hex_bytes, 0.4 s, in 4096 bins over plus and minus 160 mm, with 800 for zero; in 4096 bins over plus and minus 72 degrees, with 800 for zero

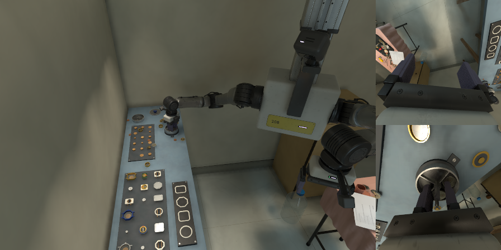R -109 876 1151, 0 100 0, 61 0 79, 28. L 359 528 394, 0 100 0, -93 0 36, 94. Camera 914, -1 60 80, 100 1 0

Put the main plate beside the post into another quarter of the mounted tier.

7FE7FF8308008008008BA800800800800800800000
